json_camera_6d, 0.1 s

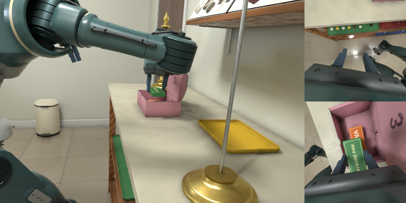R 15 -50 953, -11 86 50, 98 2 19, 51. L -369 -205 1149, 33 92 22, -10 26 -96, 49. Base. Camera 1096, 6 -97 -25
{"right": {"position": [0.015, -0.050, 0.953], "rotation": [-0.156, -0.511, 0.846, 0.981, 0.017, 0.192], "gripper": 0.051}, "left": {"position": [-0.369, -0.205, 1.149], "rotation": [0.940, -0.292, -0.175, -0.097, 0.265, -0.959], "gripper": 0.049}, "base": [0.000, 0.000, 0.000]}

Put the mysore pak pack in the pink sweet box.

{"right": {"position": [0.006, -0.057, 0.995], "rotation": [-0.156, -0.514, 0.844, 0.981, 0.015, 0.191], "gripper": 0.049}, "left": {"position": [-0.369, -0.205, 1.149], "rotation": [0.940, -0.293, -0.175, -0.097, 0.264, -0.960], "gripper": 0.049}, "base": [0.000, 0.000, 0.000]}
